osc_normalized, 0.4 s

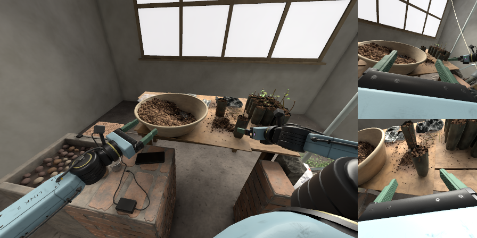R 273 -610 133, 73 -47 -50, -54 -84 0, 110. L 485 -160 213, 33 -94 10, -94 -33 0, 100. Camera 94 -51 499, 69 -48 -54, -57 -82 0

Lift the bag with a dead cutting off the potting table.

[0.021, -0.023, -0.013, -0.008, -0.011, 0.000, -0.89, 0.000, 0.000, 0.000, 0.000, 0.000, 0.000, -0.82]
